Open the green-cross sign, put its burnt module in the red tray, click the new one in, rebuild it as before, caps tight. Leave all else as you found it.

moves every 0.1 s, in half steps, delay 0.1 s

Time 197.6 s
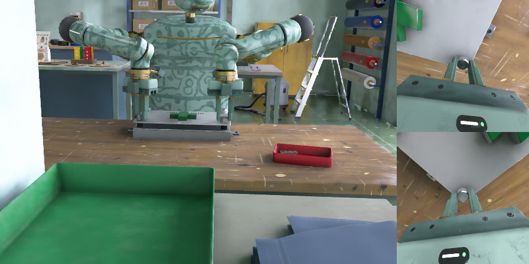C513 R453574612500600500585500447026e390505647 L522575610500600500600500508026e584500641

R498498501500598500500 L501498502500598500500
R498498501500622502500 L500498502500620500500
R498498501500624502500 L500498502500622500500
R498498501500624502500 L500498502500622500500
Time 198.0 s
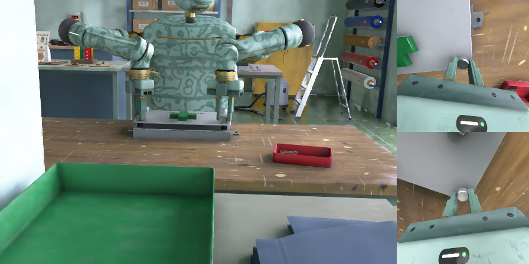C513 R453574612500600500545500411026e390507647 L522575611500600500589500454026e586505641

R498498501500622502500 L500498502500620500500
R498498501500622502500 L500498502500620498500
R498498501500624502500 L500498502500622498500
R498498500500624502500 L500498502500622500500
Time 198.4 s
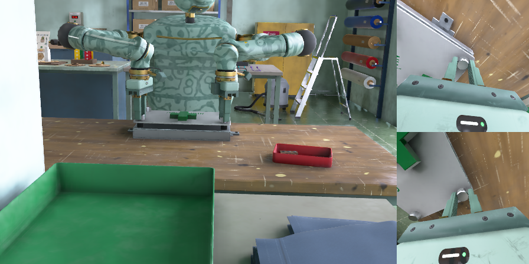C513 R453574613500600500461500408026e389511647 L522575610500600500523500403026e588512640

R498498500500624502500 L500498502500620500500
R498498500500622502500 L500498502500620500500
R498498500500622502500 L500498502500622500500
R498498500500624502500 L500498502500622500500
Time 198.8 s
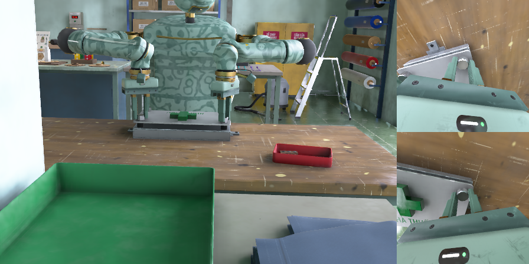C513 R453574613500600500404500471026e389515647 L522575610500600500440500420026e588520640

R498498500500624502500 L500498502500622498500
R498498500500624502500 L500498502500622498500
R498498500499622504500 L500498502500620500500
R498498500499624504500 L500498502500622500500
